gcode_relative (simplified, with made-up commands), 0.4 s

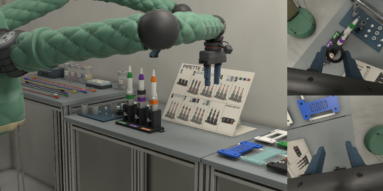R 732 -547 273, 0 0 -100, -100 -7 0, 46. L 763 -184 348, -27 51 -81, 88 47 0, 37. Camera -619 -1731 591, 64 74 -20, 76 -65 0

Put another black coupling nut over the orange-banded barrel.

T1 G91 G1 X-0.6 Y-0.1 Z0.4
T2 G91 G1 X-1.2 Y0.1 Z-35.6 A-0.2 B-0.2 C0.1 S1.1
